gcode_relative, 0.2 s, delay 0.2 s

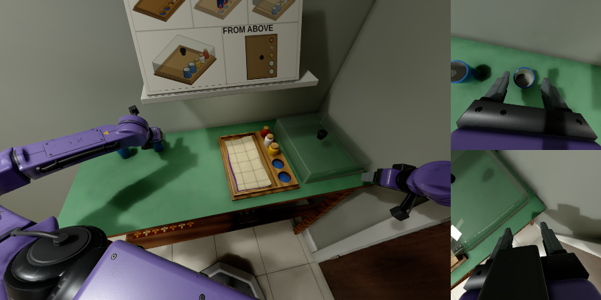R 549 -351 90, 54 0 -84, 0 -100 0, 60. L 482 455 76, 53 31 -79, 51 -86 0, 66. Base. Head 19 50. Camera 123 25 582, 61 21 -77, 33 -95 0

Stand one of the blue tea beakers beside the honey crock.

T2 G91 G1 X1.1 Y0.7 Z-2.0 A0.1 B-0.4 C-0.5 S38.9
